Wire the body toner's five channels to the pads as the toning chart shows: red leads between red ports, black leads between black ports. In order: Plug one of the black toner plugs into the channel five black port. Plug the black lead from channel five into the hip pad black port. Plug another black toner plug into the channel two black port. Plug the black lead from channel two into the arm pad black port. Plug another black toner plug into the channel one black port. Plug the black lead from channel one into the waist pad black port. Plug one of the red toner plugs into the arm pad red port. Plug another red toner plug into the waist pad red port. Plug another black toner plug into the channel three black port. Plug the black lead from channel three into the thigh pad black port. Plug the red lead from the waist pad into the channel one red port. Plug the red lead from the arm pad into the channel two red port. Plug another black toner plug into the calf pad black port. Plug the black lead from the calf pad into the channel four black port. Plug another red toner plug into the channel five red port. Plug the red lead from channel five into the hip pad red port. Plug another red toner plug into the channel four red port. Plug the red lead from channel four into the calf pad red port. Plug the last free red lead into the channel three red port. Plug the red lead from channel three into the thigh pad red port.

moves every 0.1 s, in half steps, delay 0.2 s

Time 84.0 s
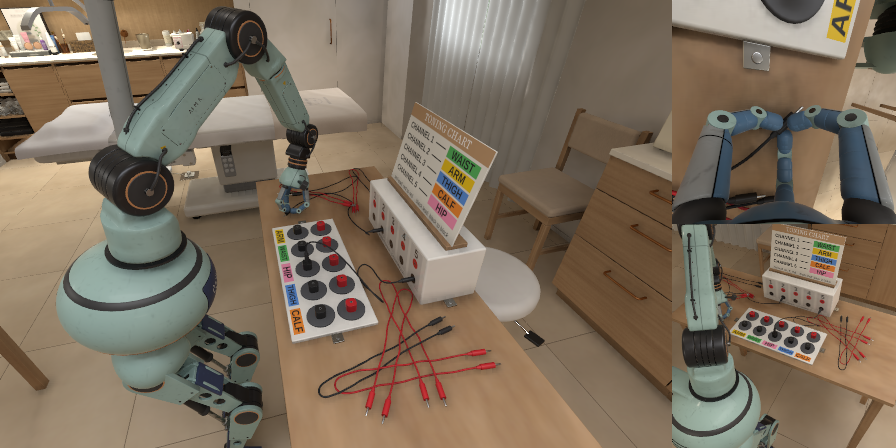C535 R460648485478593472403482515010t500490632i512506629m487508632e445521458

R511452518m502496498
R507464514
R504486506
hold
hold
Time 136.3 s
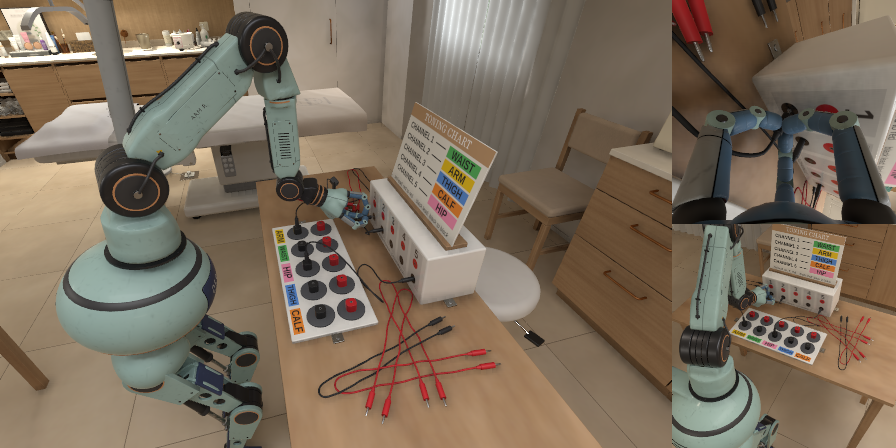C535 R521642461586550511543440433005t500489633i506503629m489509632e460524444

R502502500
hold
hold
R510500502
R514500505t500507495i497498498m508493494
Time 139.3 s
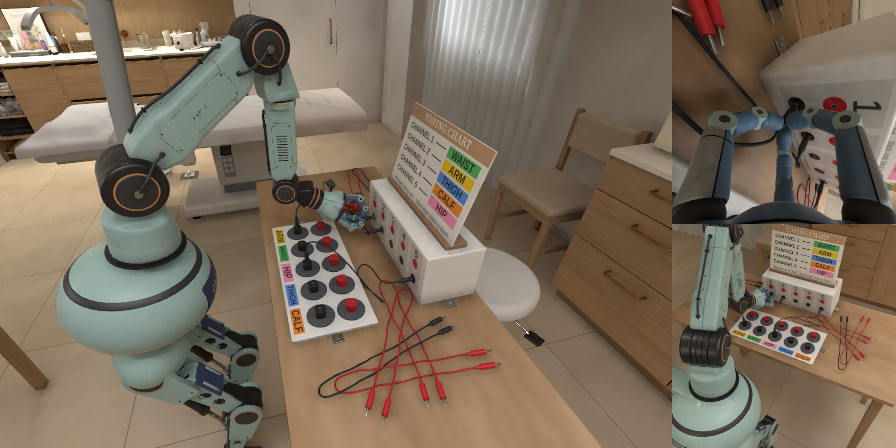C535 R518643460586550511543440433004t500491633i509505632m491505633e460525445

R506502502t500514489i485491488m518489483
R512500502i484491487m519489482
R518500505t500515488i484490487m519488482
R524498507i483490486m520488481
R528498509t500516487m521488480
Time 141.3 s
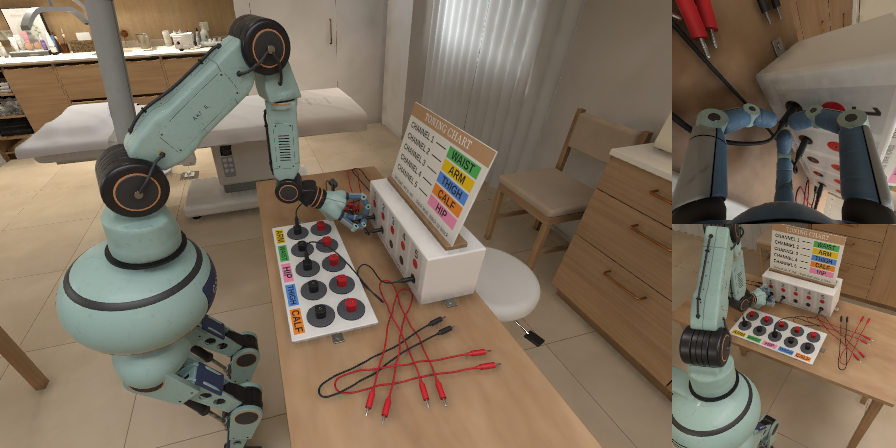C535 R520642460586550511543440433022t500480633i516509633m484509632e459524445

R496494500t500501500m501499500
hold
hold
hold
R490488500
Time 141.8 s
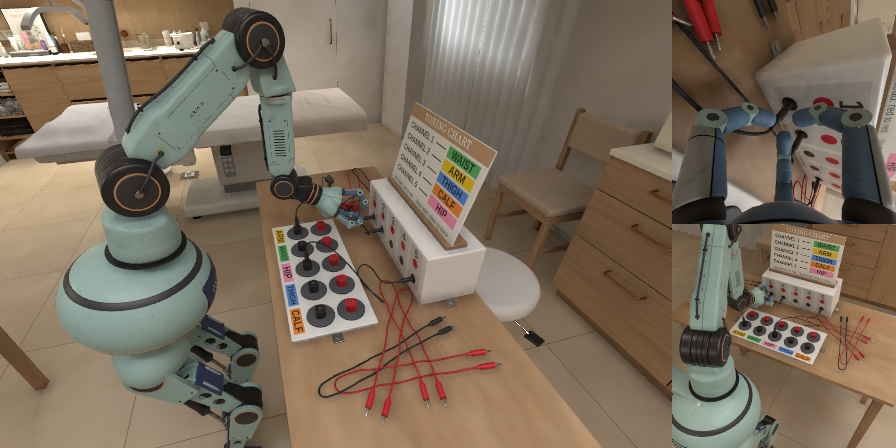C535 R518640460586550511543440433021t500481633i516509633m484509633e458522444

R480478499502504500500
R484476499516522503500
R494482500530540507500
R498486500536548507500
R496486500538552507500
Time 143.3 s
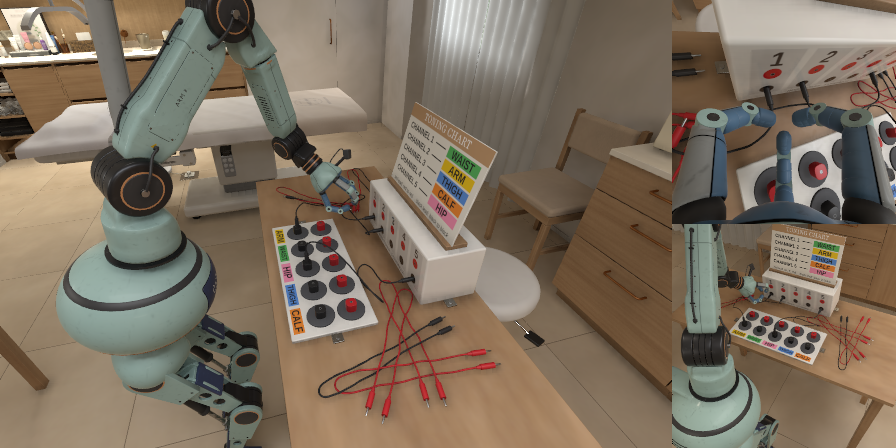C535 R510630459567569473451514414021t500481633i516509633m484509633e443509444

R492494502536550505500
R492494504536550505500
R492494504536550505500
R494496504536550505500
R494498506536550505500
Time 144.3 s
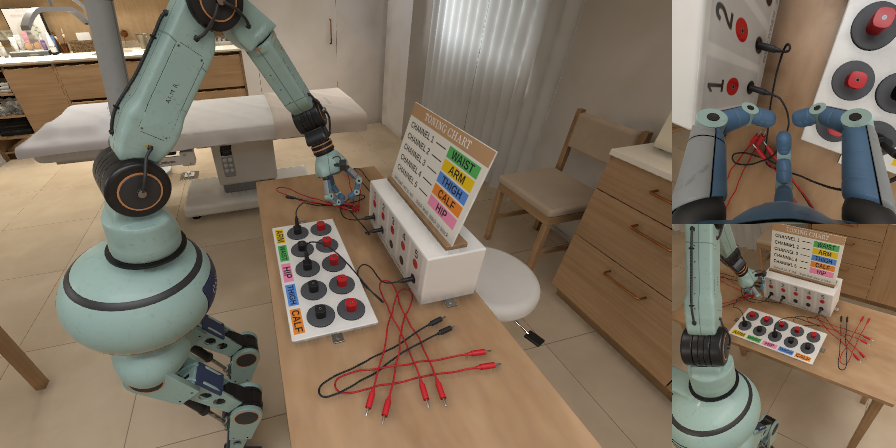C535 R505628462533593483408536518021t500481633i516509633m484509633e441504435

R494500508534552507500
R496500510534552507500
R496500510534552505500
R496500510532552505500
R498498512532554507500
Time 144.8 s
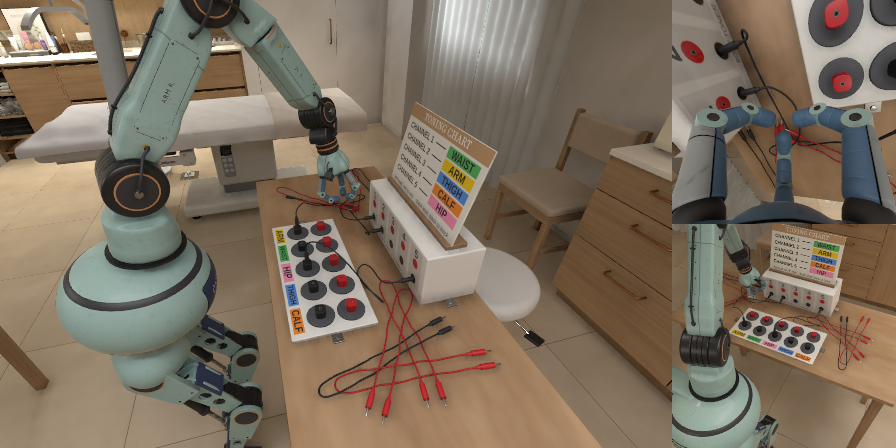C535 R503628465524597500429517569021t500481633i516509633m484509633e441502431

R498500512530548507500
R500500506518530503500
R500500502506510500500
hold
hold
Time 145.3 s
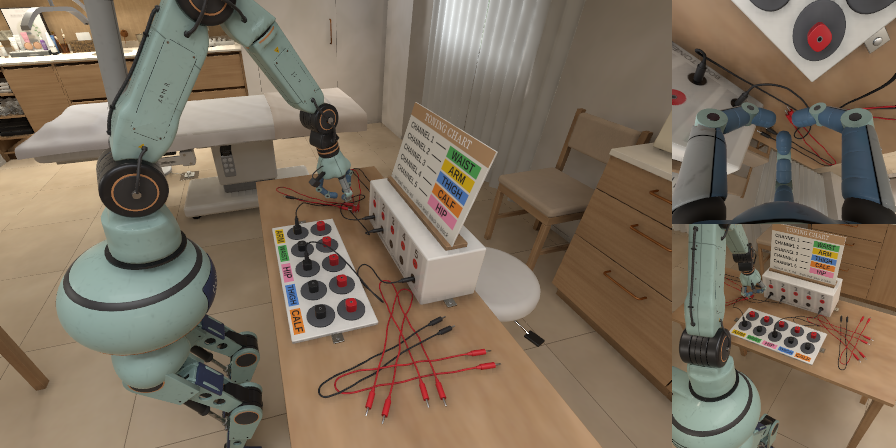C535 R503628468523597513457498590021t500481633i516509633m484509633e441501428

R500500506512522502500
R498500512526546505500
R500500512530554505500
R500500512528556505500
R499502514528556505500
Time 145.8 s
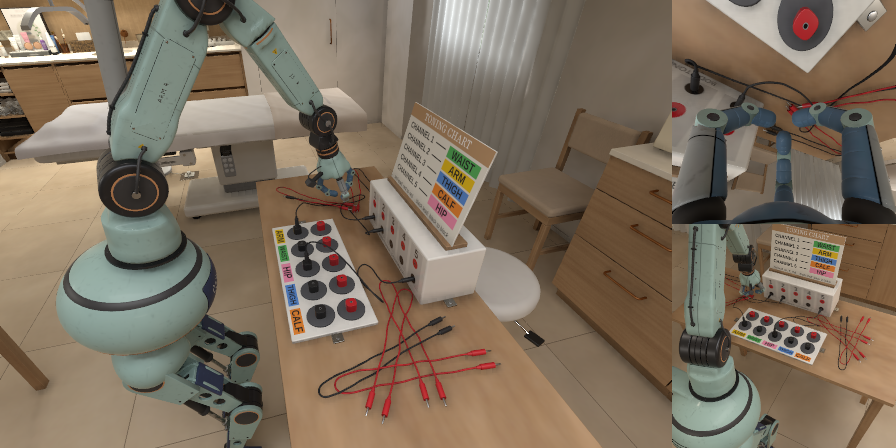C535 R502628470524595519478486596021t500481633i516509633m484509633e441501427

R499502516528556505500
R499500514526556507500
R499500514524556507500
R499500514522556505500
R499500516522558505500
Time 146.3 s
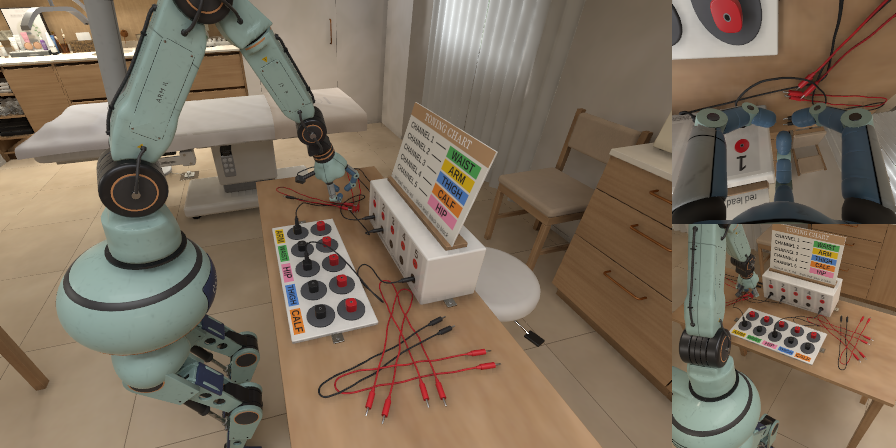C535 R503628474533590529535460585021t500481633i516509633m484509633e440501428

R499500516522558505500
R497502516522558505500
R497502514520558505500
R497502514518558505500
R497504514518558505500
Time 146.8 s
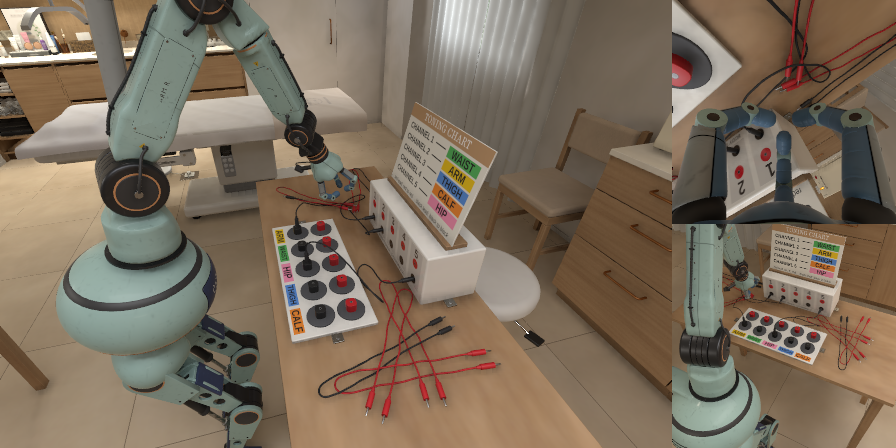C535 R503628478543586526572449548021t500481633i516509633m484509633e439501431

R495506514520560507500
R496508512518558507500
R496508512518558505500
R494508512516560505500
R492508512516560507500
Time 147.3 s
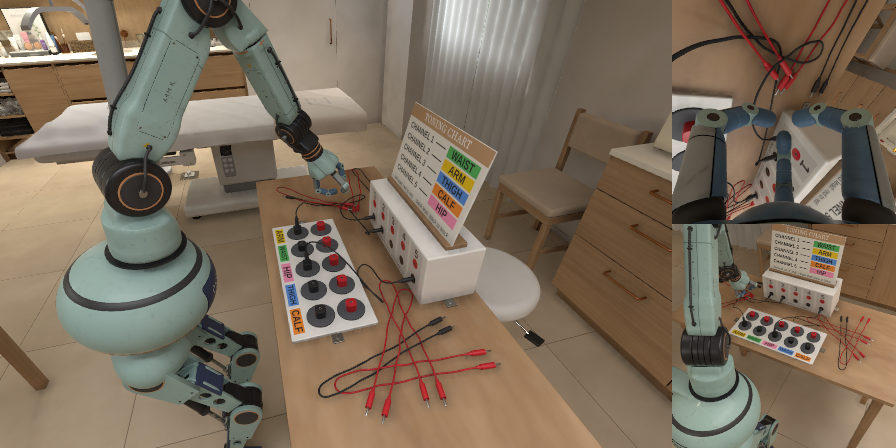C535 R502630481550585515587450492021t500481633i516509633m484509633e439503438

R492508512516560507500
R492510512516560505500
R489510514516560505500
R490510512516560507500
R490510512516560507500
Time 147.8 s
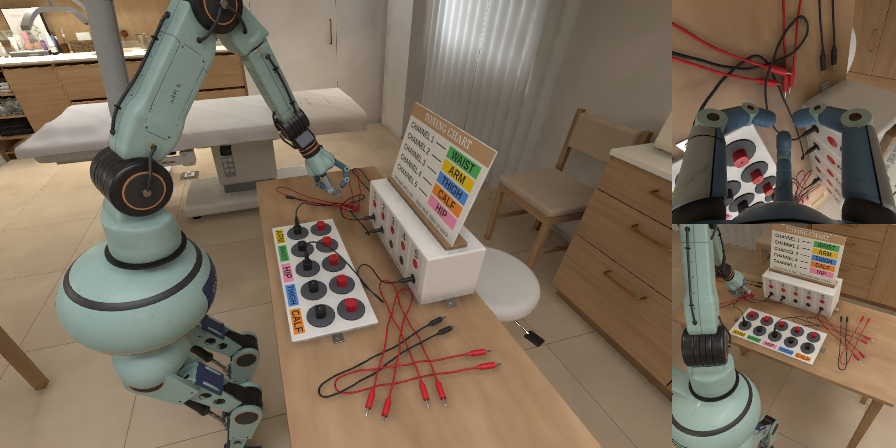C535 R500632484549587500569461439021t500481633i516509633m484509633e439507444

R490510512514560507500
R487512514514560507500
R489512514514556507500
R492510510512548506500
R492508506508540506500
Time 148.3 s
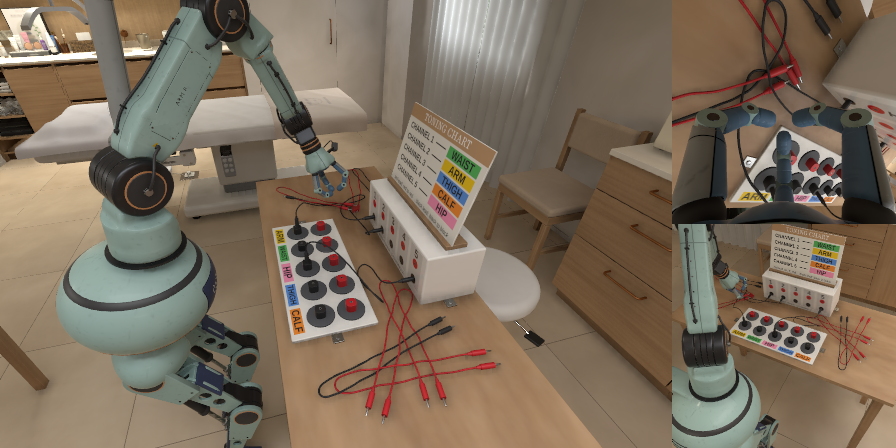C535 R496636487539591487525476406021t500481633i516509633m484509633e441512450

R496506504504526504500
R498502504502512500500
R500500500502504500500
hold
hold
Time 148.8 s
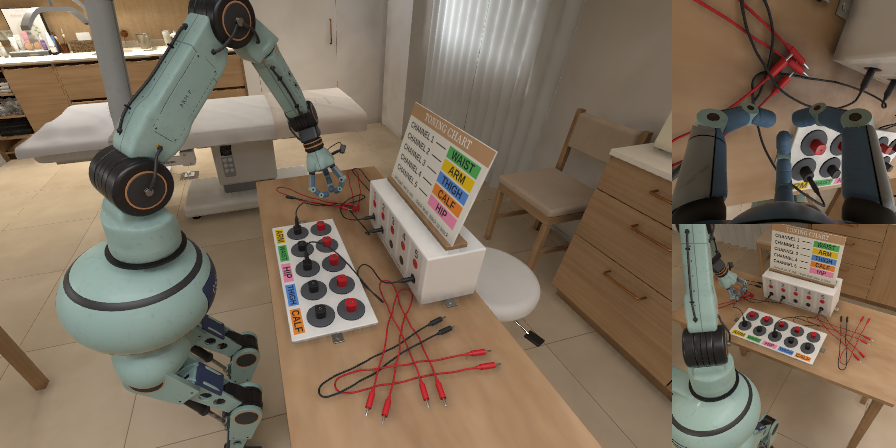C535 R494637488532593483500482402021t500481633i516509633m484509633e442513452

hold
Rt500488501i510506500m490506500
Rt500484505i520512512m479512512
Rt500474513i526515513m474515513
Rt500466512i532519510m467519510
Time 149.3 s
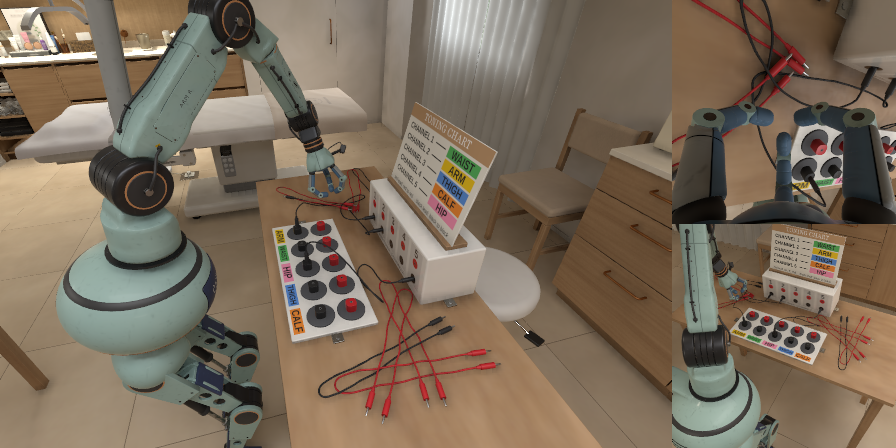C535 R495637488532593483500482402050t500468636i529517640m471517640e442513452

Rt500464507i533519503m467519503
Rt500467502i526515501m474515501
Rt500479499i517509499m484509499
Rt500489499
hold
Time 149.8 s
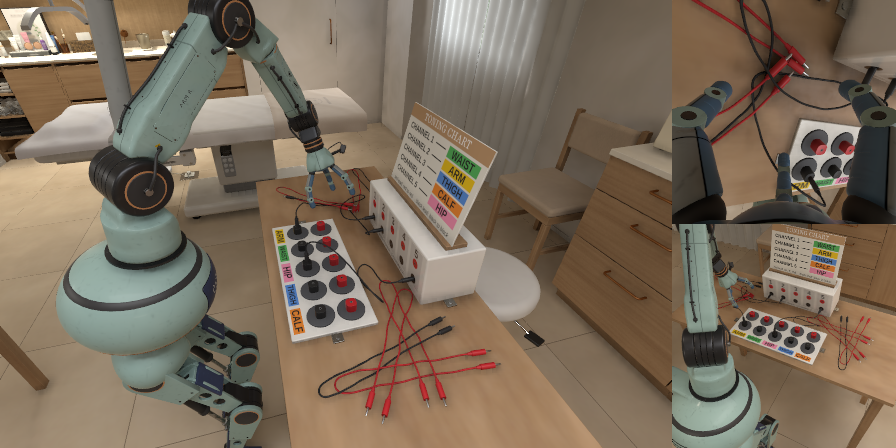C535 R495637488532593483500482402142t500422647i569540647m431539647e442513452

Rm499501500
hold
R500482500
R500450500
R498428500
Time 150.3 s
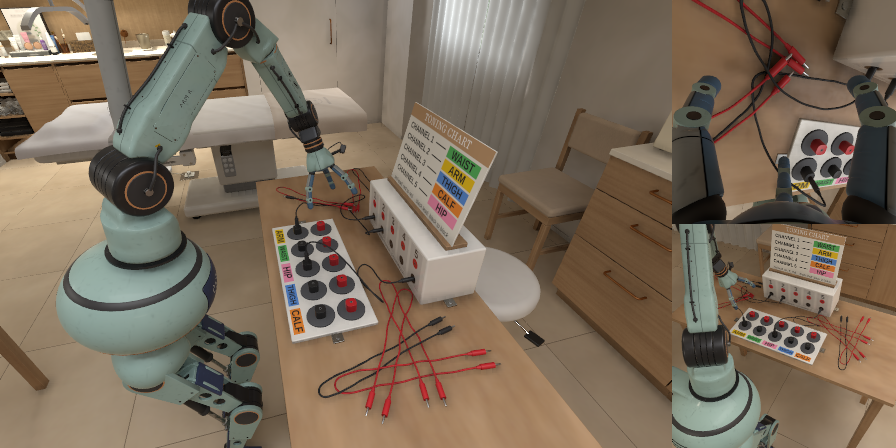C535 R495636488532593483500482402142t500418647i571541646m429541646e441513451

R498422500
R504442508510498492500
R509482522531496479500
R509508532545494476500
R507516534551490484500
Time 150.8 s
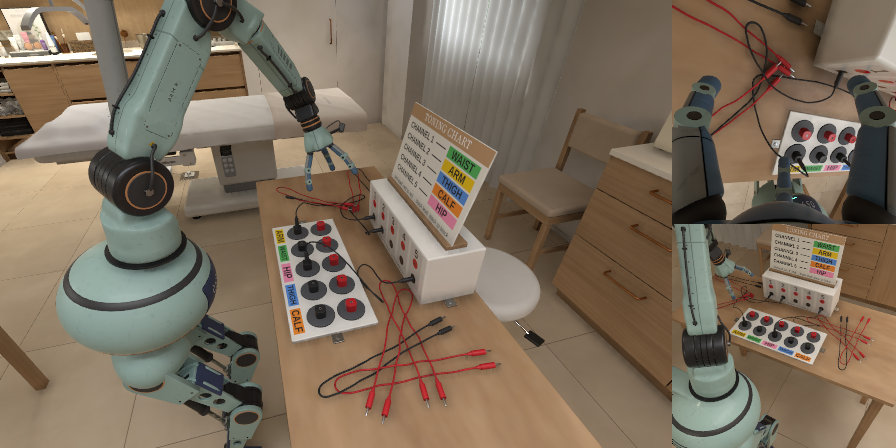C535 R496620491539592493500493400142t500418647i571541646m429541646e435504443

R505516530546490496500
R503514526540490505500
R501514522532488511500
R499514520525488515500
R503512520523490519500
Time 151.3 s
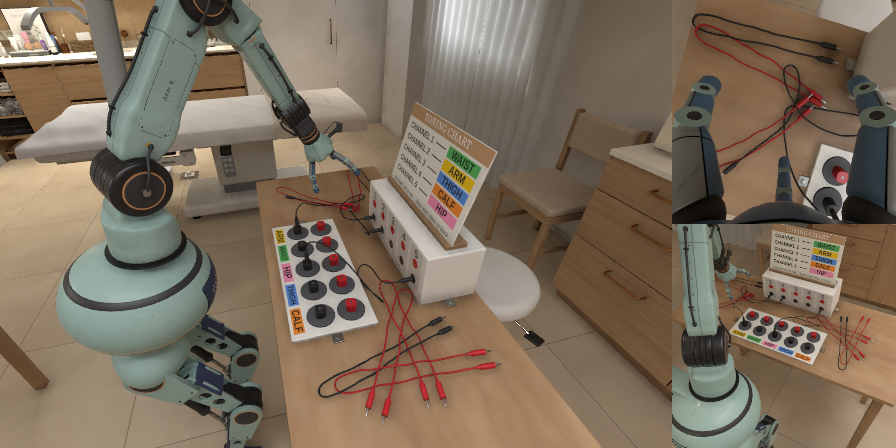C535 R497624500541586531509531405142t500418647i571541646m429541646e437502438

R503510520517492523500
R501510514507492524500e526514501
R507508518503492528500e520526499
R495518514495490538500
R497506518485492539500
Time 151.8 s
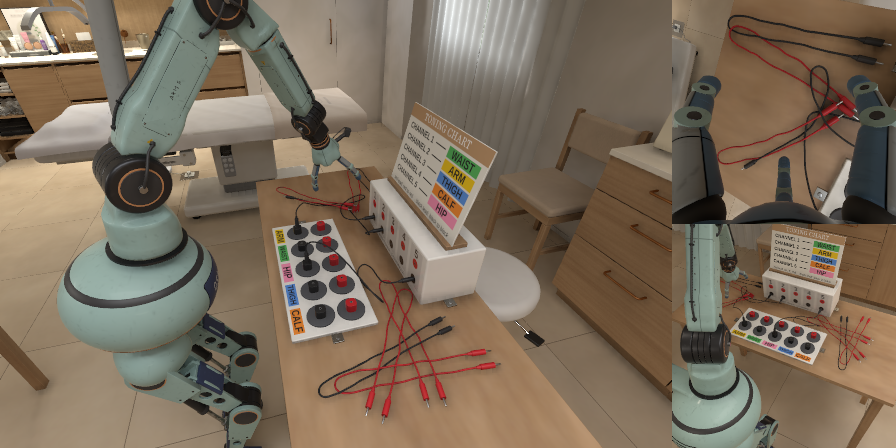C535 R497629505519587545508545411142t500418647i571541646m429541646e444507439

R499522524470496543500
R499526522462498541500
R491524516463500531500
R492516510469502519500
R494510506482502509500
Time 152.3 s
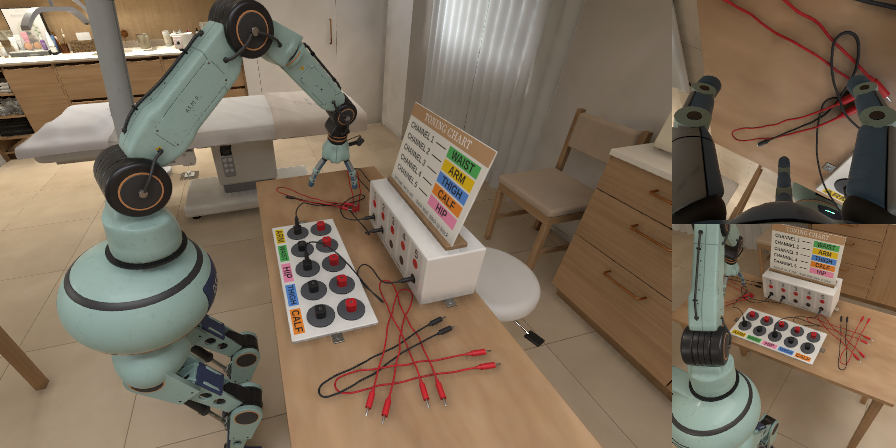C535 R495633510485597521499521402142t500418647i571541646m429541646e453521449

R498506504492500506500
hold
hold
hold
R498520498
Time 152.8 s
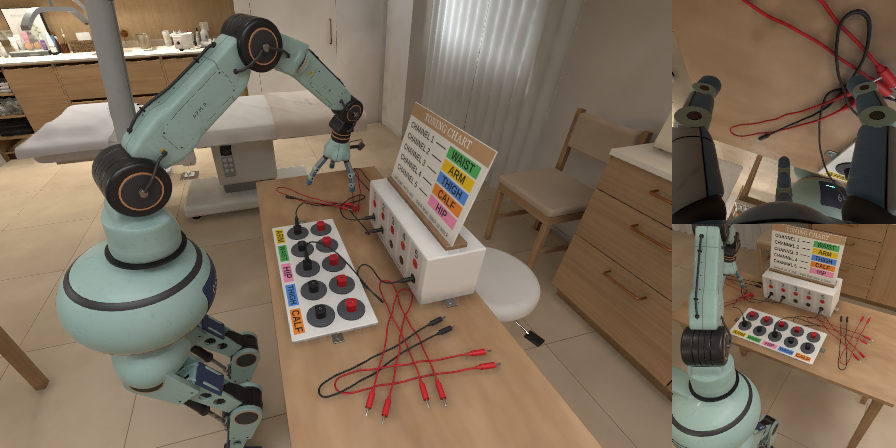C535 R494635510479597512497512401142t500418647i571541646m429541646e455525452

R496538496
R498540498
R500532500
R500524500
R500518498
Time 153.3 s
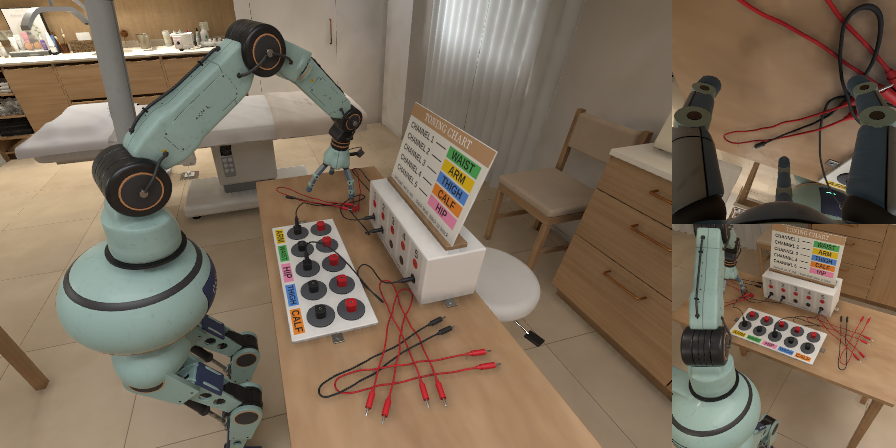C535 R493642510479597513497512401142t500418647i571541646m429541646e456529454

R500510500
R496504502
R484500509
R471500517
R465500521
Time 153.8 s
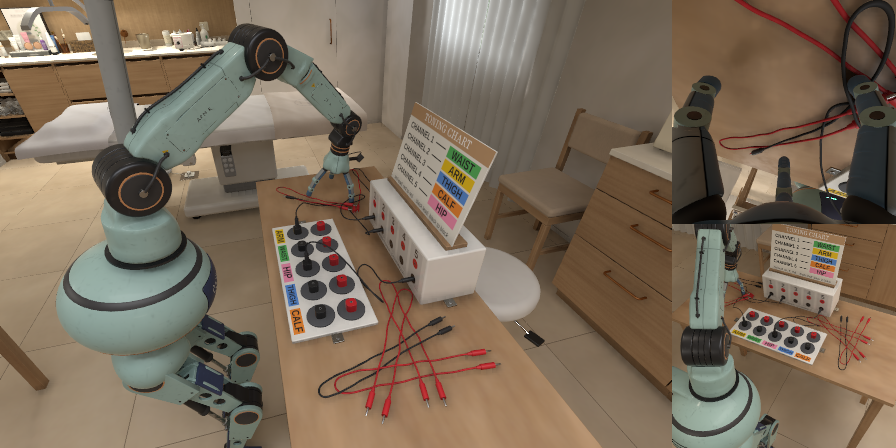C535 R492645511479597513497512401142t500418647i572541646m429541646e456530455

R465500521
R465500517
R466500513
R466500511
R466500513
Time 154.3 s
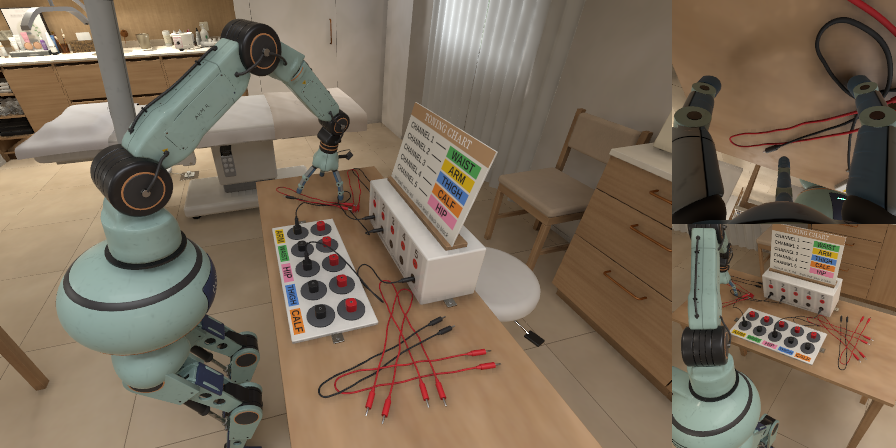C535 R482645515480597513497512401142t500418647i572541646m429541646e452527458

R466500513
R466500513
R470500511
R474500509
R476500511
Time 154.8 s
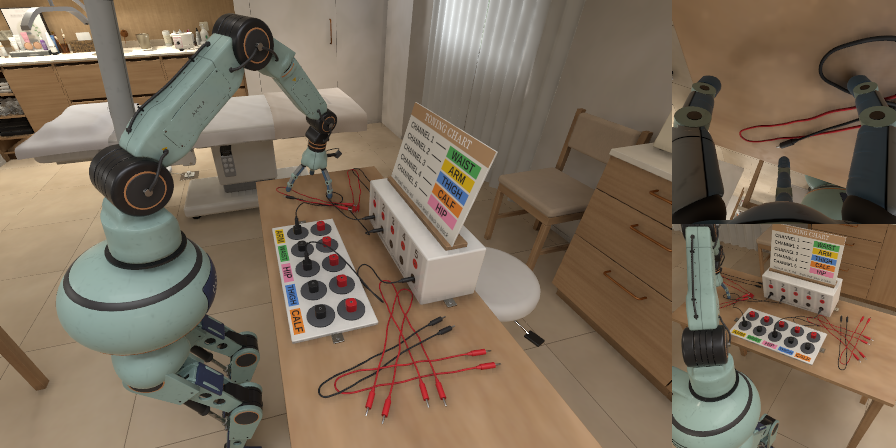C535 R473645519480597513497512401142t500418647i572541646m429541646e448525460

R476500511
R474500511
R476498511
R488496506
R500492500
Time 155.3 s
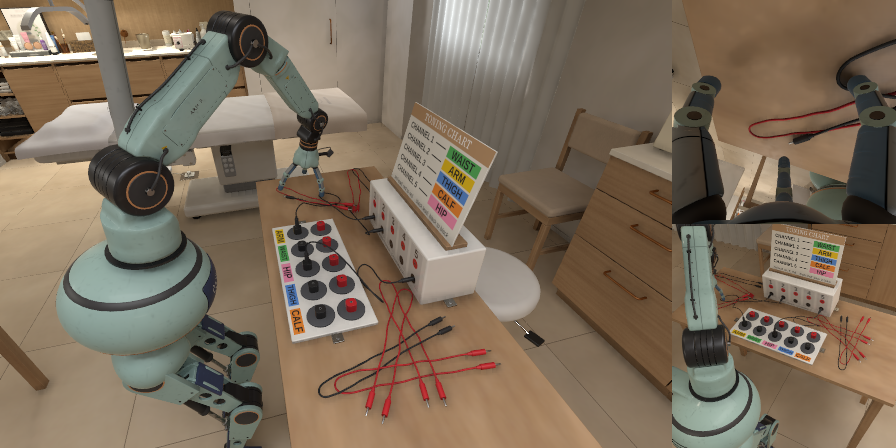C535 R466645522479597513497512401142t500418647i572541646m429541646e445524461

R504482498
R502470500
R500462500
R500464500
R500476500
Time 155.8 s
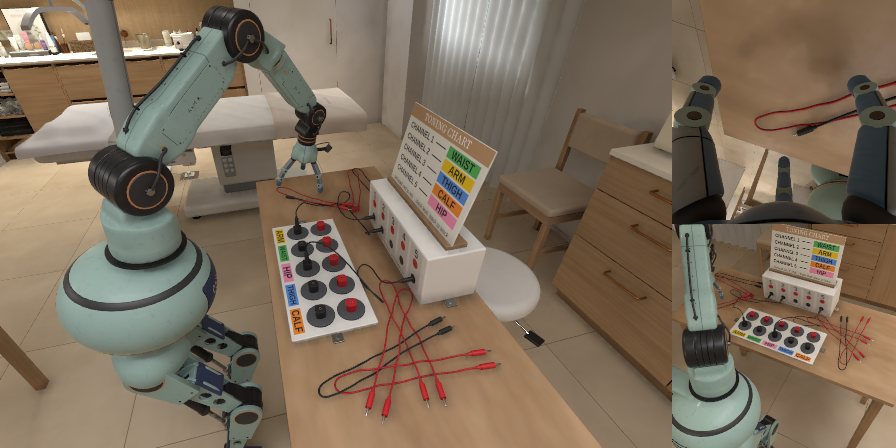C535 R466639522479597513497513401142t500418647i572541646m429541646e443521459

R500492500498500500500
hold
hold
hold
R523494471
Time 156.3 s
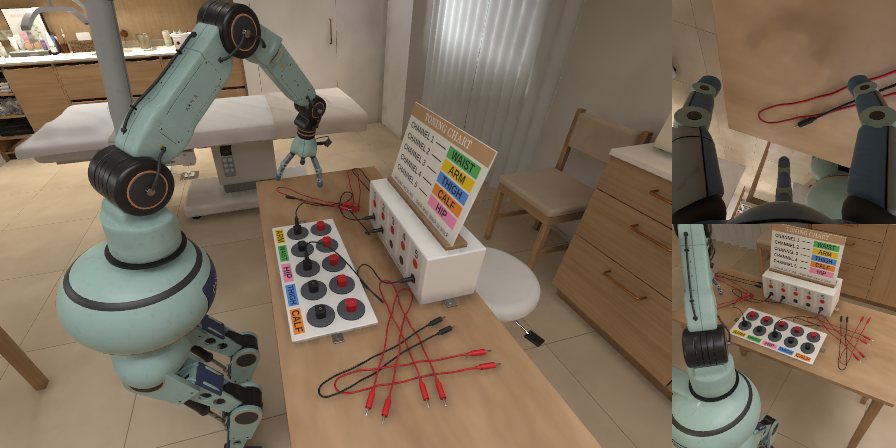C535 R466636522480597512497512401142t500418647i572541646m429541646e443519458

R546488442
R557486430
R555488432
R553496432
R550506434
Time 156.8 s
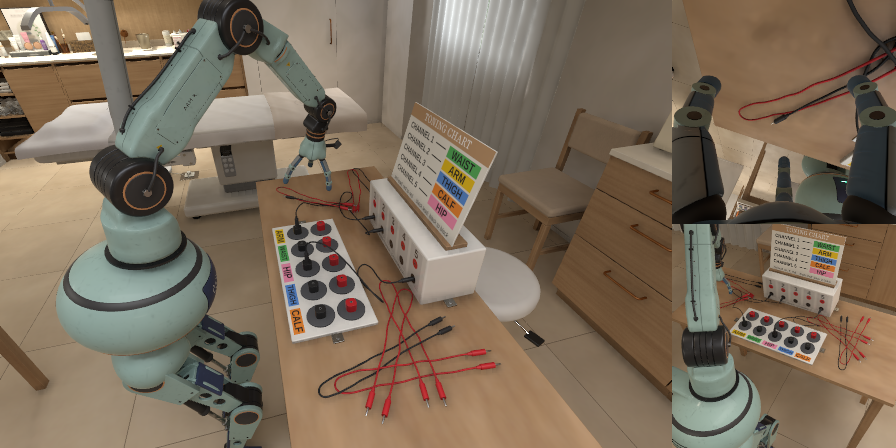C535 R479633506480597512497512401142t500418647i572541646m429541646e447516450

R550508434500500500500
R548508438
R529506463
R508502488
hold
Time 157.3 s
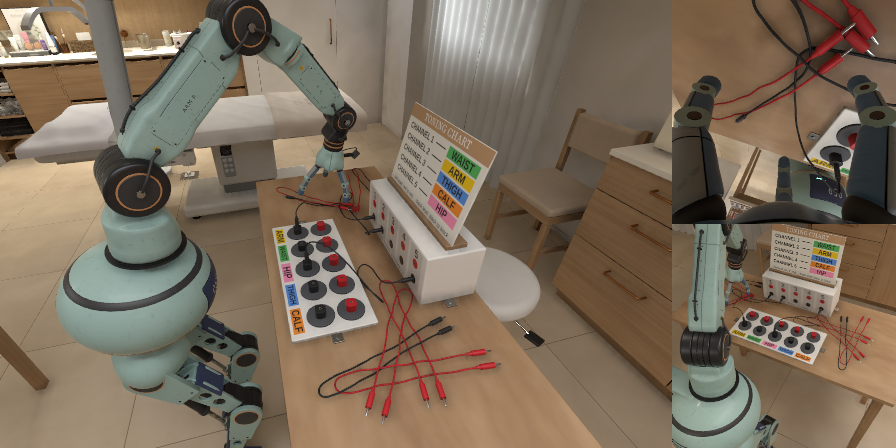C535 R490635492479597513497512401142t500418647i572541646m429541646e452516443

hold
R494520502
R490538506
R494540504
R498532502
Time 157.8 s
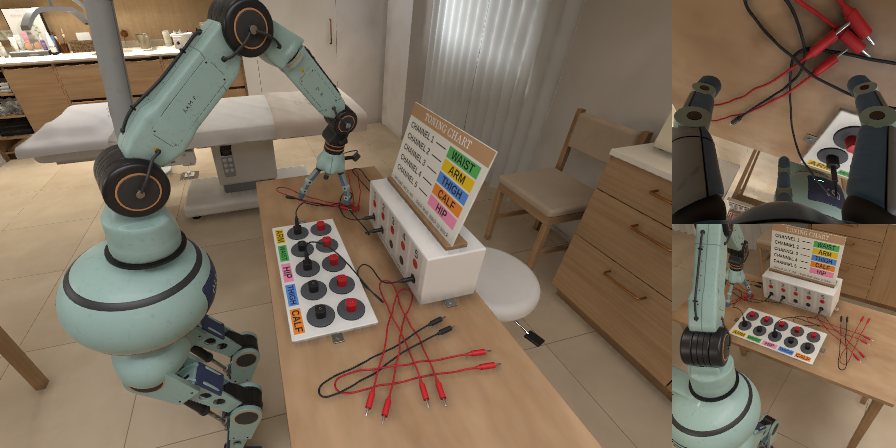C535 R488639492479597512497512401142t500418647i572541646m429541646e453518444

R500522500
R500516500
R500510500
R498504500
R488502500
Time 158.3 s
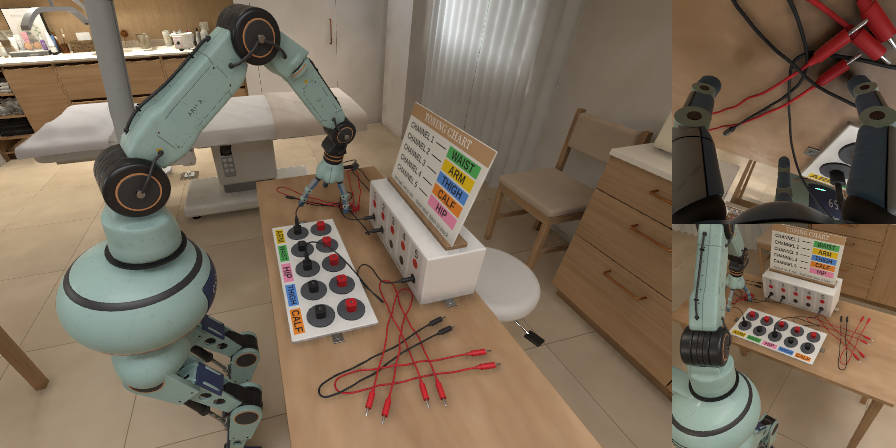C535 R488645493480597512497512401142t500418647i572541646m429541646e455521446

R476500501
R472500501
R470500501
R470500503
R472500503
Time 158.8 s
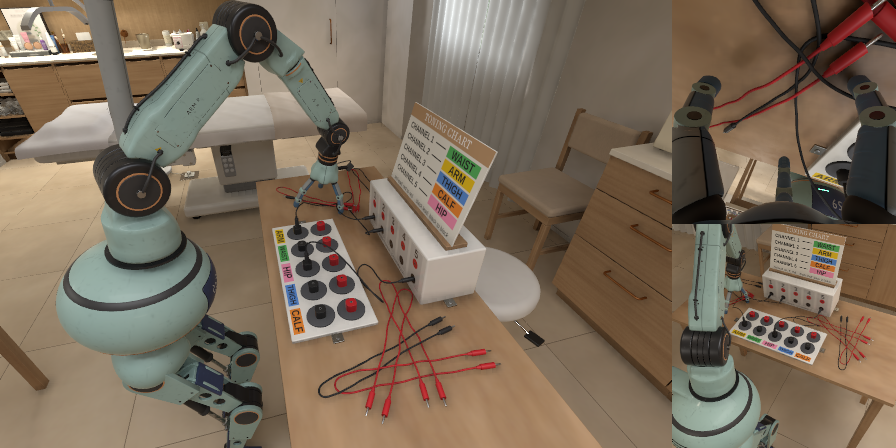C535 R482645493480597512497512401142t500418647i572541646m429541646e453519446

R472500503
R470498505
R470500505
R470500505
R470500505i499500501
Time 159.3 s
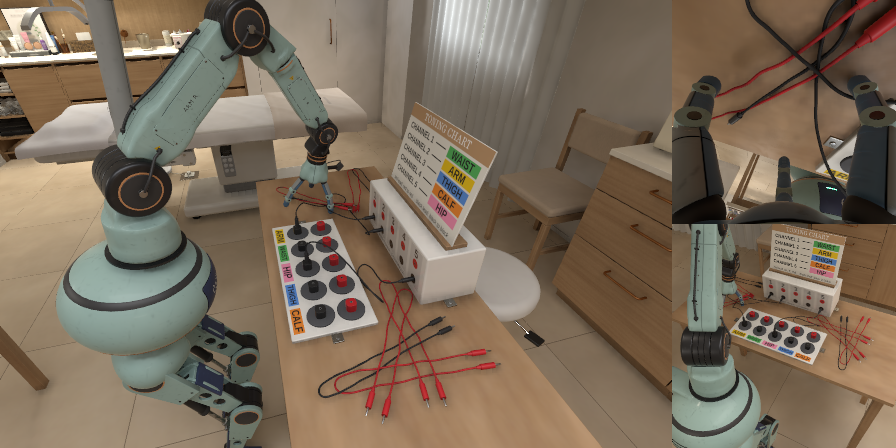C535 R474645494480597512497512401142t500418647i572541646m429541646e449516447

R474498505
R486498503
R498494502
R502482500
R502468498
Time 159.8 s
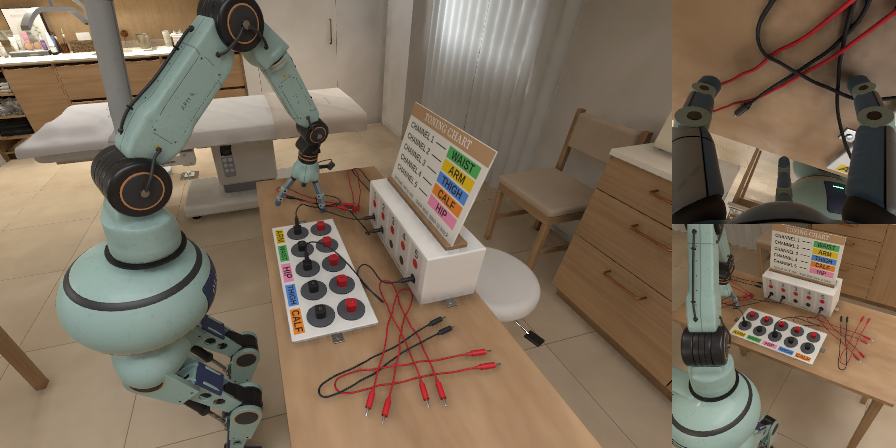C535 R469644495480597512497512401142t500418647i572541647m429541646e447514448

R500462500
R500464500
R500478500
R500492500
hold
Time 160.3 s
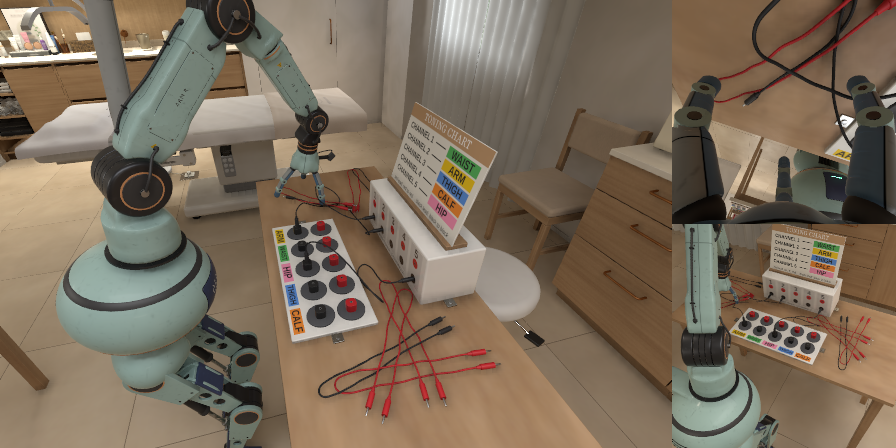C535 R469636495480597512497512401142t500418647i571541647m429541646e444510444

hold
hold
R498514502
R498528502
R496532502
